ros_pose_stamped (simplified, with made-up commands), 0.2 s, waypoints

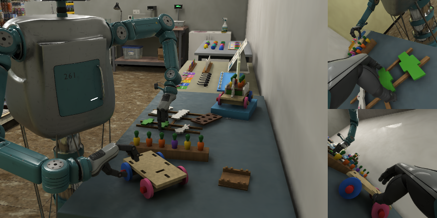R 503 -107 936, 19 75 -64, 15 62 77, 39, tips 15 19 124, 23 73 126, 6 74 125. L 238 346 869, 1 0 -100, -40 92 0, 56, tips 16 2 125, 16 -94 127, 6 -44 74. Base. Camera 1151 -682 1403, -63 71 -32, 75 66 0
right_pose: {position: {x: 0.5033, y: -0.1066, z: 0.9362}, orientation: {x: 0.110, y: 0.898, z: 0.422, w: 0.052}}
right_gripper: {position: 0.0394}
right_thumb: {thumb_x: 0.0149, thumb_y: 0.0192, thumb_z: 0.1241}
right_index: {index_x: 0.0233, index_y: 0.0734, index_z: 0.1257}
right_middle: {middle_x: 0.0065, middle_y: 0.0738, middle_z: 0.1253}
left_pose: {position: {x: 0.2380, y: 0.3457, z: 0.8692}, orientation: {x: -0.202, y: 0.979, z: 0.001, w: 0.003}}
left_gripper: {position: 0.0560}
left_thumb: {thumb_x: 0.0155, thumb_y: 0.0021, thumb_z: 0.1245}
left_index: {index_x: 0.0156, index_y: -0.0940, index_z: 0.1270}
left_middle: {middle_x: 0.0062, middle_y: -0.0438, middle_z: 0.0743}
base: {forward: 0.0000, left: 0.0000, turn_left: 0.000}

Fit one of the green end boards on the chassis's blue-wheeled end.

right_gripper: {position: 0.0396}
right_thumb: {thumb_x: 0.0150, thumb_y: 0.0194, thumb_z: 0.1240}
right_index: {index_x: 0.0233, index_y: 0.0737, index_z: 0.1257}
right_middle: {middle_x: 0.0064, middle_y: 0.0739, middle_z: 0.1253}
left_pose: {position: {x: 0.2379, y: 0.3457, z: 0.8693}, orientation: {x: -0.202, y: 0.979, z: 0.001, w: 0.003}}
left_gripper: {position: 0.0514}
left_thumb: {thumb_x: 0.0155, thumb_y: -0.0029, thumb_z: 0.1245}
left_index: {index_x: 0.0155, index_y: -0.0974, index_z: 0.1255}
left_middle: {middle_x: 0.0062, middle_y: -0.0438, middle_z: 0.0746}
base: {forward: 0.0000, left: 0.0001, turn_left: 0.000}
